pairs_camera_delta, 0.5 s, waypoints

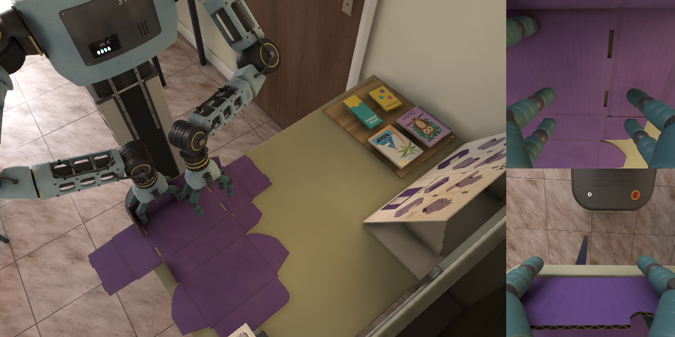R -261 97 1064, 3 53 85, 79 -53 30, 95, tips 19 -56 131, 19 56 131, -19 56 131, -19 -57 131. L -112 80 1030, 16 69 70, 80 -51 31, 72, tips 19 44 130, 19 -44 130, -19 -46 131, -19 46 130. Base. Camera 938, -5 -55 -83

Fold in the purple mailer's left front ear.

R: position x=+0 y=+6 z=+8 rotation rx=+0.8 ry=-0.8 rz=+0.5 grip=+1 thumb thumb_x=+0 thumb_y=+0 thumb_z=-1 index index_x=+0 index_y=+1 index_z=-1 middle middle_x=+0 middle_y=+2 middle_z=+0 ring ring_x=+0 ring_y=+3 ring_z=+2 | L: position x=+2 y=-76 z=+8 rotation rx=-4.7 ry=-13.9 rz=+11.3 grip=-43 thumb thumb_x=+0 thumb_y=-23 thumb_z=-20 index index_x=+0 index_y=+30 index_z=-22 middle middle_x=+0 middle_y=+30 middle_z=-20 ring ring_x=+0 ring_y=-30 ring_z=-20 | base forward=+0 left=+0 turn_left=+0.0
